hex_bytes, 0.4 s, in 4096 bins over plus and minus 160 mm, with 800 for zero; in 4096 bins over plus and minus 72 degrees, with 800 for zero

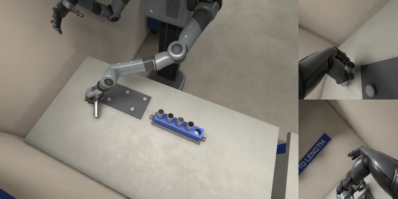R -368 490 615, 52 14 -84, -85 5 -52, 96, tips 17 -13 122, 29 106 123, 6 107 125, -18 107 121. L -332 852 390, -9 96 -27, 99 11 5, 25, tips 17 -25 124, 25 -66 125, 6 -67 125, -13 -42 56. Base. Camera 906, -2 91 42, 100 2 0

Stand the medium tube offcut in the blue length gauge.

8008008008008008000008008008008008008008008008008008008007C179476F7AA90E692E50800800800800800800800800800800800800800800800
